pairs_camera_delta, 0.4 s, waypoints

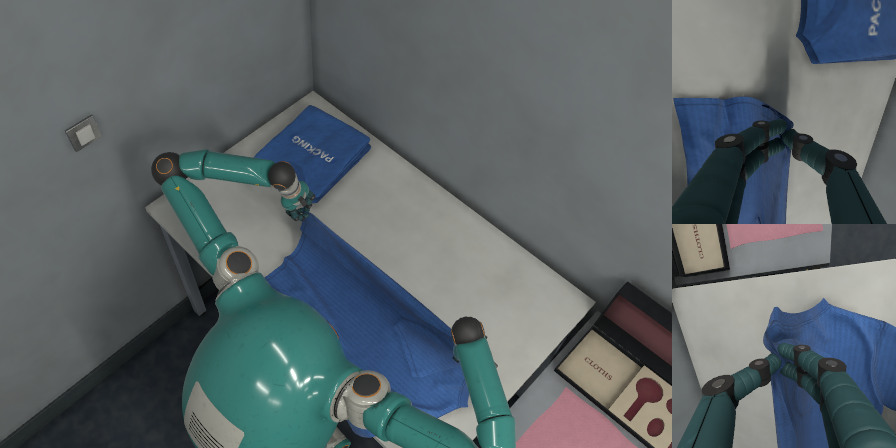R 342 329 1706, 21 37 90, -69 71 -13, 0, tips 0 -11 143, 12 1 147, -12 3 146. L -91 -39 1957, 21 37 90, 68 -72 13, 0, tips 0 6 145, 12 -5 146, -12 -6 146. Base. Camera 1801, 0 -56 -83

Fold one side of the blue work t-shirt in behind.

R: position x=+22 y=-11 z=+19 rotation rx=-1.9 ry=-1.8 rz=+1.2 grip=+1 thumb thumb_x=+0 thumb_y=+26 thumb_z=-16 index index_x=+0 index_y=-25 index_z=-15 middle middle_x=+0 middle_y=-21 middle_z=-13 | L: position x=+22 y=-12 z=+19 rotation rx=+0.9 ry=+1.1 rz=-0.2 thumb thumb_x=+0 thumb_y=-30 thumb_z=-20 index index_x=+0 index_y=+22 index_z=-13 middle middle_x=+0 middle_y=+24 middle_z=-13 | base forward=+0 left=+0 turn_left=+0.0
